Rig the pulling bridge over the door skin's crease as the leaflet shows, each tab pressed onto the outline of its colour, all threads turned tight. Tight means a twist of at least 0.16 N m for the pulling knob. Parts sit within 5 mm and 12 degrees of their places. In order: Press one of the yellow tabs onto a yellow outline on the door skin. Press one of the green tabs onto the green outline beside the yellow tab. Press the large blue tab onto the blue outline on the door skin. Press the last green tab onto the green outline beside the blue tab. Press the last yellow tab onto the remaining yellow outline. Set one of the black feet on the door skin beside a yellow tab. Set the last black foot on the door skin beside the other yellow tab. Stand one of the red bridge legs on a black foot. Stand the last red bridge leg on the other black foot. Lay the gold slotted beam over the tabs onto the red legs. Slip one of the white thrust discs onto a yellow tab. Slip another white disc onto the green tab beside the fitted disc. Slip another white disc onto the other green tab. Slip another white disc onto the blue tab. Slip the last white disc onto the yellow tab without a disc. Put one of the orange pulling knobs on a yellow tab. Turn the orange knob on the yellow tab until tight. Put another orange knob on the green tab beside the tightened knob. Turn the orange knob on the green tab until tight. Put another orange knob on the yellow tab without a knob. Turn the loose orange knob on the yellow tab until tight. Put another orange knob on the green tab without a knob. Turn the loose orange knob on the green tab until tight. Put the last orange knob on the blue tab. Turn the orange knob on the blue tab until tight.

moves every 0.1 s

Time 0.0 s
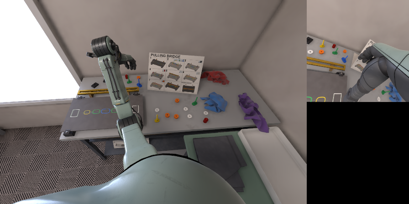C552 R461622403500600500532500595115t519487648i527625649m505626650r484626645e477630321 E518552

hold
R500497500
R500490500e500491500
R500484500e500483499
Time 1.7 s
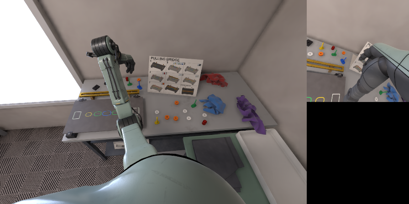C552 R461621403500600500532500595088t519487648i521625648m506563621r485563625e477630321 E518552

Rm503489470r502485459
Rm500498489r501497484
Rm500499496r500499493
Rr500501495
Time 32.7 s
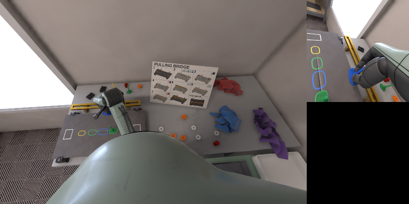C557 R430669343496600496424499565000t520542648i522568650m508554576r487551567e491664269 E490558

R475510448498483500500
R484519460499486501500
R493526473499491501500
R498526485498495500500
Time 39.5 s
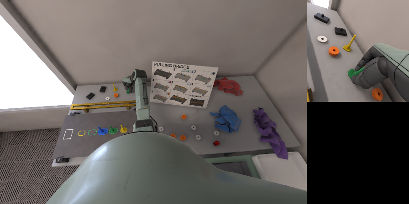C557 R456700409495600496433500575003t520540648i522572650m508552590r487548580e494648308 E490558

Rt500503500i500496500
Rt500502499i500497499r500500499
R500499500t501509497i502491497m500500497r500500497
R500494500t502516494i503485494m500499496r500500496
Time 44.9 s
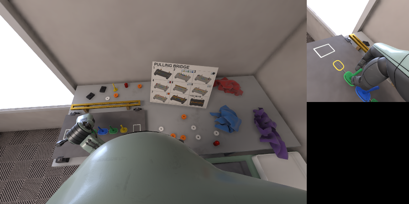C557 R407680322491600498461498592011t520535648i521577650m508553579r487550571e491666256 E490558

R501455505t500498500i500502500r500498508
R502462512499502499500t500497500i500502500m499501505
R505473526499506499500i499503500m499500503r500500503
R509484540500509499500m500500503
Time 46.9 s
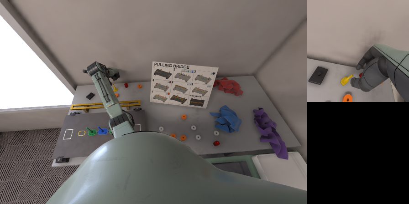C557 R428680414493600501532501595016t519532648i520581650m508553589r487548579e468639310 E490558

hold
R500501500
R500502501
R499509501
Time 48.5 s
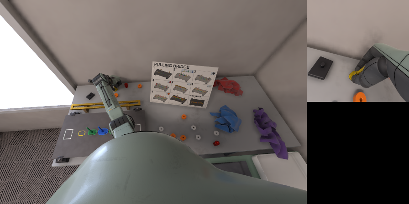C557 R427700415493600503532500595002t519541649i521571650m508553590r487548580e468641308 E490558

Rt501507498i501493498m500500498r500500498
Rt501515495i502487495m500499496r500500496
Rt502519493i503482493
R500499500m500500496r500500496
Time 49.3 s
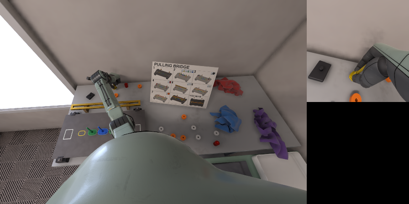C557 R427692414493600503531499595000t519543648i521570650m508552581r487548572e468641308 E490558

R496469489500493500500t502513496i502487496m500500496r500501497
R492474480500485500500t503515495i503485495m500500496r500501497
R488481469500477500500t503517494i503483493r500501497
R486488461499472500500t503518494i503482493m500501498
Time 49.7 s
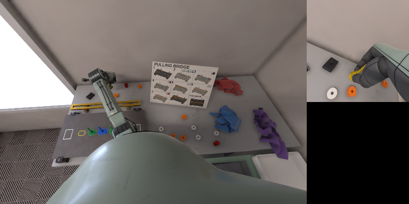C557 R424682406493600502511499599000t519543648i522570650m508553577r487550569e471647302 E490558

R484493457499469500500r500502499
R483495457500468500500m500501499r500502499
R483496457499468500500
R484496457499468500500
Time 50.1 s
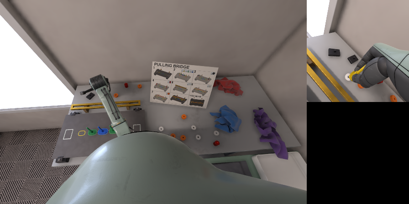C557 R416679384494600499458498591000t519543648i522570650m508554576r487552567e476654292 E490558

R484496458499468500500
R483496458498467500500
R483495458498467500500
R482494459498468501500
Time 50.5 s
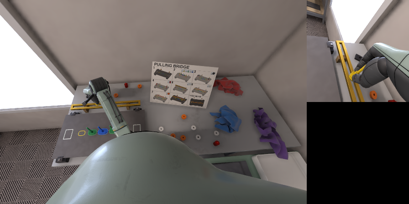C557 R408676365496600496420499560000t519543648i522570650m508554576r487552567e478656287 E490558

R482494458498468501500
R483494458498468500500
R483494459499468500500
R482494459499468500500
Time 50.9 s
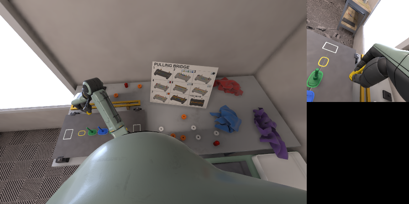C557 R401674347499600495401500515000t519543648i522570650m508554576r487552567e476656287 E490558

R482495459498468499500
R482496459498468499500
R483500461498469499500
R485504464498472500500
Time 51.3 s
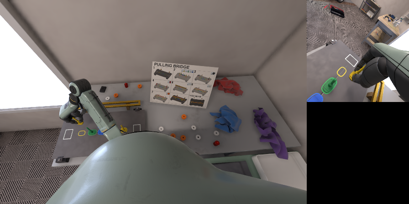C557 R394673331503600494404501473000t519543648i522570650m508554576r487552567e469653288 E490558

R488513471498478500500t504518494
R491520480499485500500
R495522490499492500500
R499519497499497500500
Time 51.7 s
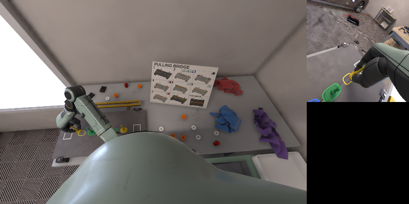C557 R390681322505600494414501450000t519543648i522570650m508554576r487552567e466653286 E490558

R501511499t503515495i502486495
R500503500t503510497i501491497
R500500500t503508498i501493498
hold
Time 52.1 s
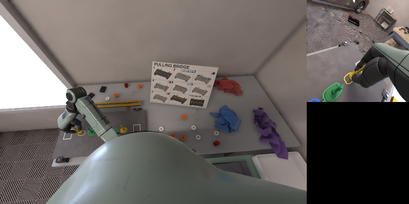C557 R390683321505600494414501449000t520543649i521571650m508554576r487552567e467653286 E490558

R500501500t502508498
R501506500499503501500
R503512499498505501500
R503514499
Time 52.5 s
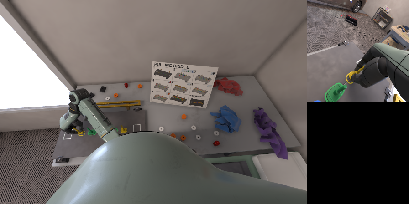C557 R391687321504600492412499453001t521543649i521571650m508554576r487552567e469654284 E490558

R501512500
R500509500
R500507500
R500504500
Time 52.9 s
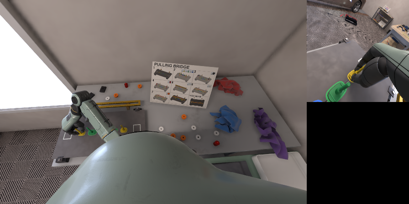C557 R391690321503600492412499453000t521543649i521570650m508554576r487552567e470655284 E490558

Rt500509497i501491497
R500500500t501511497i502489497
R500497500t501513496i502487496
Rt501514495i502486495
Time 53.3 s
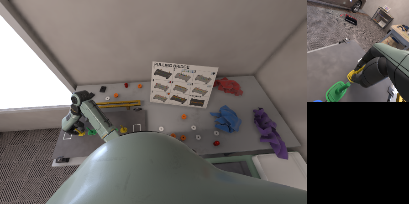C557 R391690321504600492412499453000t521543649i522570650m508554576r487552567e470655284 E490558

Rt501515495i502485494
Rt501517494i503484494
Rt502518493i503482493
Rt501514495i502487495
R500499500t500505499i500495499
Rt500499500i500501500
hold
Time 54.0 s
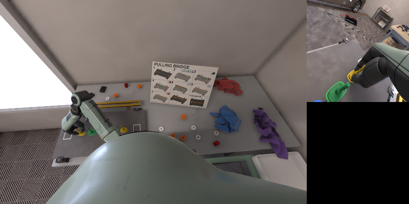C557 R391690321503600492412499453002t520541649i521571650m508554576r487552567e470655284 E490558

R500500500t500499500i500501500
Ri500501500
R500498500t500497500i499503500
R501490500t500492500i499507500m500499503r500498503
R501480500m500500505r500497507
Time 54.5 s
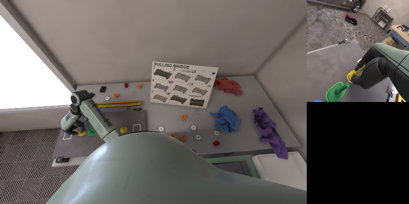C557 R391688321503600492412499453007t520538649i521575650m508553576r487552568e469655284 E490558

R500465500t500496500m500497507r500497508
R499455501t499500500i500500499m500499508r500498508
R499456504499502500500t500498500i500502500m499501505
R499464510499505500500m499501505r500500504
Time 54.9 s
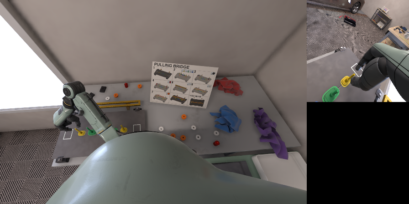C557 R390672322503600492411499454012t520534649i521578650m508551585r487548577e466652288 E490558

R497478523500510500500t500498500
R495491536501515501500m500500503
R493503548502519501500m500500502
R492511556502522500500
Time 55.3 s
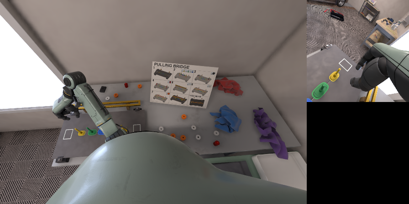C557 R388665337500600493403499475016t520532649i521581650m508552589r487548580e464648295 E490558

R493517559503524500500
R493519559503524500500
R493521558503523500500
R493521558504523500500
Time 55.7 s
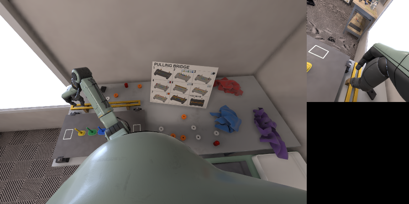C557 R385673363499600494401500510016t520532649i521581650m508552589r487548580e464643302 E490558

R493522558504523500500
R493522557504522500500
R494521553504521499500
R495519546504519499500
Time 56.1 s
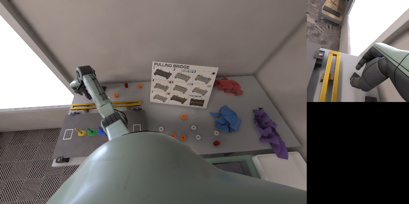C557 R382683388500600497409501542016t520532649i521581650m508552589r487548580e460635311 E490558

R496514533503514500500
R498508520503508500500
R499503509503504500500
R500501502
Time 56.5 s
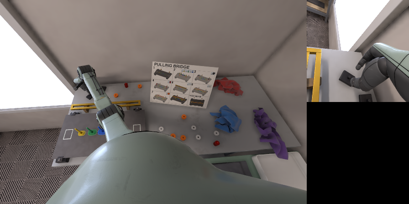C557 R381687399501600499417501555016t520532649i521581650m508552589r487548580e457629315 E490558

R500501500
hold
R500502500
R499508500
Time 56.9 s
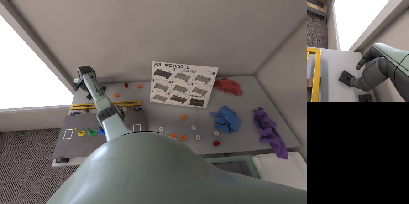C557 R381687399500600500417500555016t520532649i521581650m508552589r487548580e457629315 E490558

R499515500t500502500i500498500
R499519500t499505500i500494500
R500521500500500501500
R500517500t500505500i501494500
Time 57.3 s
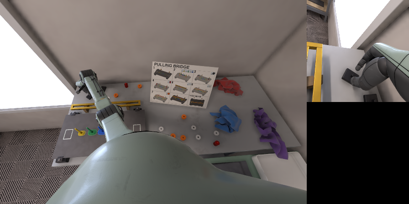C557 R381695399500600500417500555010t519535649i521577650m508552589r487548580e457628315 E490558

R500511500500500500500t500505500i500494500
R500505500i500494500
Rt500504500i500494500
Rt500505500i501494500
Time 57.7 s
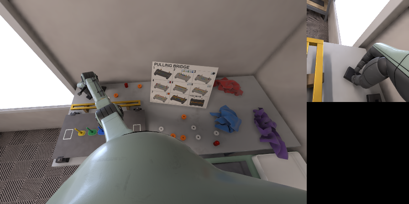C557 R381698399500600500417500555002t519540649i521570651m508552589r487548580e456628316 E490558

Rt500505500i501494500
Rt500500499i501493500
R500501500t500505498i501494497r500500499
Rt501510497i502489496m500500497r500500497
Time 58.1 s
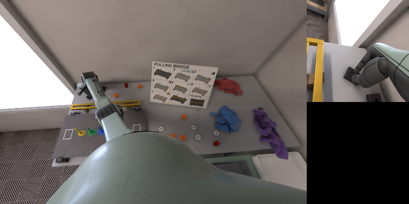C557 R381698399500600500417500555000t519541649i522566651m508552589r487548580e456628316 E490558

Rt502513496i502490495m500500496r500500496
R501499500i502489496
R500494500m500500496r500500497
R500486500m500500496r500500497
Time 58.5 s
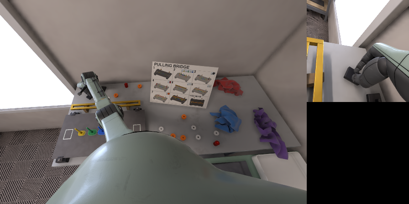C557 R381698399500600500417500555000t520543648i522567650m508552585r487548575e457628316 E490558

R500475499t501508498i501490497r500500497
R500467497500499500500t501505499i501493498m500500496r500501497
R498466487500497500500t501506499i501492498r500501497
R497470475500494500500t501508498i501491497m501500496r500501497
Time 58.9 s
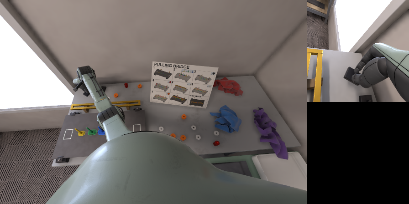C557 R381686398500600501416499554000t519543648i522567651m508552581r487549572e458631313 E490558

R495477461500491500500t501510497i501490496r500501497
R493483450499489500500t502512496i502488495m500501497
R492487443499487500500t502513496i502487495r500501498
R491488439499486500500m500501498r500502499
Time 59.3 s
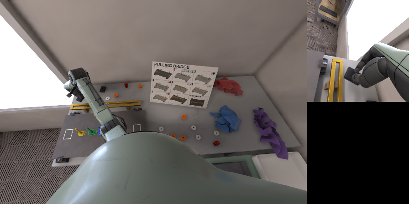C557 R378676376499600502408498539000t519543648i522567650m508553577r487550568e460641302 E490558

R491489437498485499500m500501499
R491490436498485499500
R491492436499485499500
R490493437498485500500
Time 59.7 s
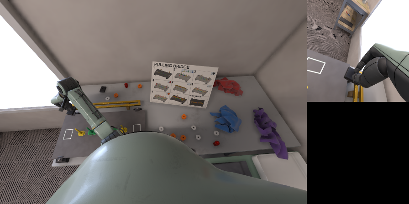C557 R374671348499600501402499518000t519543648i522567650m508554576r487552568e461649290 E490558

R491497439498485500500
R492504442498485499500
R493514454498489500500
R495523470499493500500
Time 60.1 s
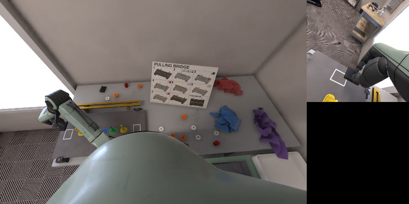C557 R370673324499600500400499498000t519543648i522567650m508554576r487552568e462653281 E490558

R498525485499496500500t502511497i502488496
R499522495t502507498i501492498
R500513499t502506498i501493498
R500505499t502505499i501494498m500500501r500499501
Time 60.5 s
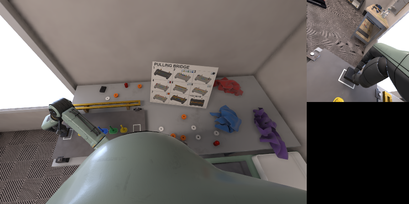C557 R369682320499600499400499495000t520543648i522567651m508554576r487552568e464655278 E490558

Rm500499502
hold
Rr500499501
R501504500500499500500t501506498m500500501
